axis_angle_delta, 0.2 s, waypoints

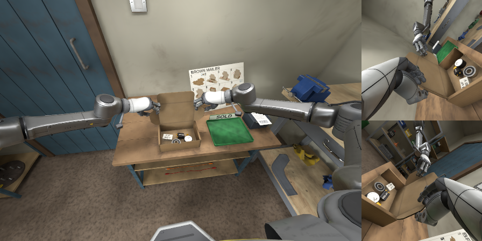R 664 -213 188, 43 30 -85, 12 92 38, 28, tips 15 29 134, 25 72 135, 7 74 134, -11 43 65. L 670 44 187, 42 -32 -85, -8 92 -38, 21, tips 16 -34 133, 25 -70 134, 7 -72 134, -11 -44 63. Base. Head -9 46. Camera 135 -14 667, 69 -11 -72, -16 -99 0

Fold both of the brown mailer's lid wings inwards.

right position: -0.5 1.0 -0.1; rotation: -0.29 -0.06 -0.95 8.9; gripper: 2.3; thumb: 0.0 0.4 -0.1; index: 0.0 0.0 0.0; middle: 0.0 -0.2 0.0; ring: 0.0 0.1 -0.2
left position: -0.6 -1.1 -0.1; rotation: 0.30 -0.04 0.95 8.4; gripper: 0.8; thumb: 0.0 -1.0 -0.2; index: 0.0 0.1 0.0; middle: -0.1 0.5 -0.1; ring: 0.0 -0.1 -0.2
base: 0.0 0.0 0.0
